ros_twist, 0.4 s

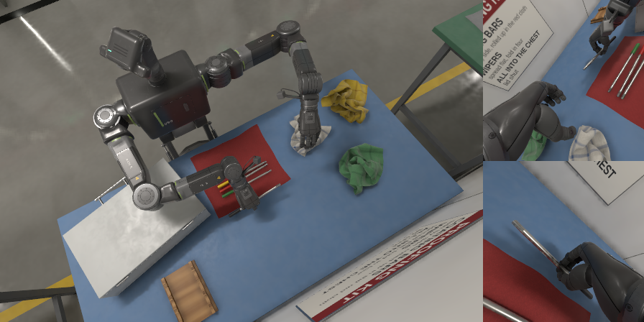R 489 116 907, 0 1 -100, 100 8 0, 0, tips 16 43 123, 23 52 125, 6 49 125, -10 43 56, -22 42 51. L 384 402 1042, 0 -1 -100, -91 42 0, 60, tips 15 -9 124, 21 -84 126, 4 -85 125, -12 -85 122, -27 -83 111. Base. Camera 741 12 2019, -36 13 -92, 47 88 -6

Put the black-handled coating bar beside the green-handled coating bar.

right_twist: {linear: {x: -0.084, y: 0.028, z: -0.014}, angular: {x: 0.00, y: 0.00, z: 0.00}}
right_gripper: {position: 0.000}
right_thumb: {thumb_x: 0.000, thumb_y: 0.000, thumb_z: 0.000}
right_index: {index_x: 0.000, index_y: 0.000, index_z: 0.000}
right_middle: {middle_x: 0.000, middle_y: 0.000, middle_z: 0.000}
right_ring: {ring_x: 0.000, ring_y: 0.000, ring_z: 0.000}
right_little: {little_x: 0.000, little_y: 0.000, little_z: 0.000}
left_twist: {linear: {x: 0.000, y: 0.000, z: 0.000}, angular: {x: 0.00, y: 0.00, z: 0.00}}
left_gripper: {position: 0.060}
left_thumb: {thumb_x: 0.000, thumb_y: 0.000, thumb_z: 0.000}
left_index: {index_x: 0.000, index_y: 0.000, index_z: 0.000}
left_middle: {middle_x: 0.000, middle_y: 0.000, middle_z: 0.000}
left_ring: {ring_x: 0.000, ring_y: 0.000, ring_z: 0.000}
left_little: {little_x: 0.000, little_y: 0.000, little_z: 0.000}
cmd_vel: {linear: {x: 0.000, y: 0.000}, angular: {z: 0.000}}
